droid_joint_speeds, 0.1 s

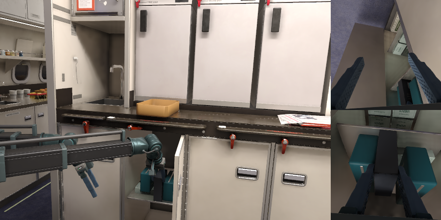R joints 2 156 219 23 -70 -51, 912 -107 111, 36 36 -86, -71 71 0, 40. L joints -21 46 71 0 -65 0, 627 -53 101, 39 -16 -91, 36 93 0, 80. Torso joints 489. Camera 330 -1076 628, 52 84 -16, 85 -53 4

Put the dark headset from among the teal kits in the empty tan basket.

[0.02, -0.008, -0.008, 0.01, -0.01, -0.02, 0.55, 0.00, 0.000, 0.000, 0.00, 0.00, 0.00, 0.00, 0.000]
